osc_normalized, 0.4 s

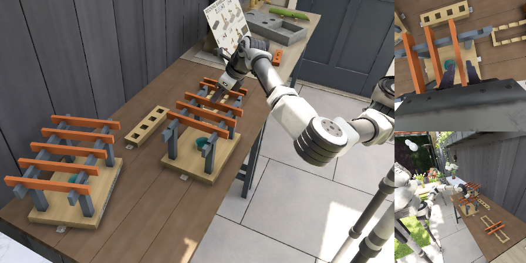R 745 134 212, 43 6 -90, 14 -99 0, 28. Camera 304 932 828, 41 -64 -65, -82 -57 4

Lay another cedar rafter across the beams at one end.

[0.122, -0.318, -0.008, 0.000, 0.000, 0.000, 0.49]
